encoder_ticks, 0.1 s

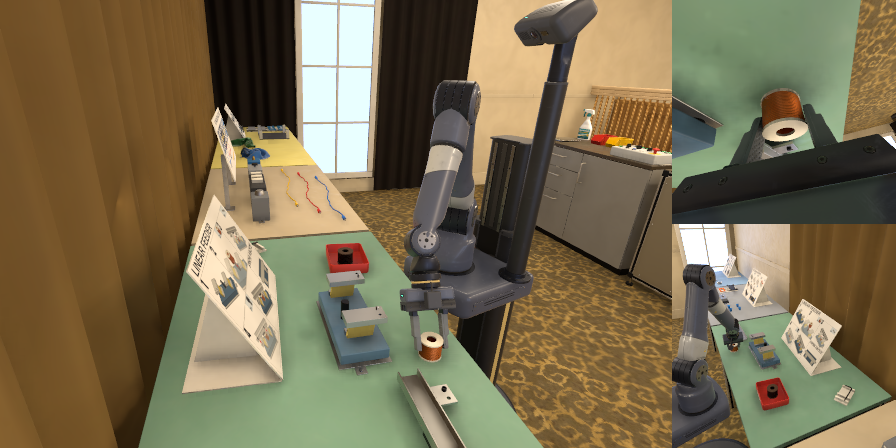R joints -32 31 113 62 21 -94, 384 286 30, 18 48 -86, -94 35 0, 49. Torso joints 491. Base. Camera 900 779 586, -45 -81 -38, -88 48 2
1683,2405,3336,2755,2284,979,49,491,0,0,2048

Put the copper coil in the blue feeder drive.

1685,2390,3337,2739,2291,996,39,492,0,0,2048
